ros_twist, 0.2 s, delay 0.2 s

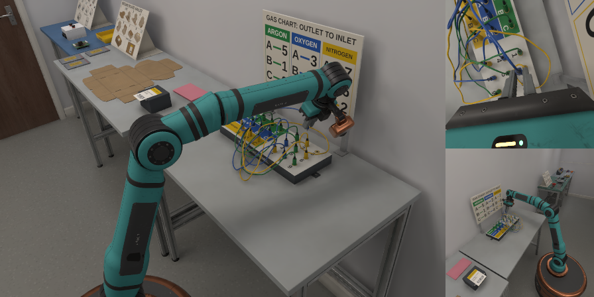R 823 -37 1023, 4 44 -90, 100 -8 0, 13. Base. Camera 20 -823 1717, 41 71 -57, 83 -55 -8

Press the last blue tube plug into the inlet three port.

twist: {linear: {x: -0.003, y: -0.005, z: -0.106}, angular: {x: 0.16, y: -0.04, z: -0.24}}
gripper: {position: 0.000}
cmd_vel: {linear: {x: 0.000, y: 0.000}, angular: {z: 0.00}}
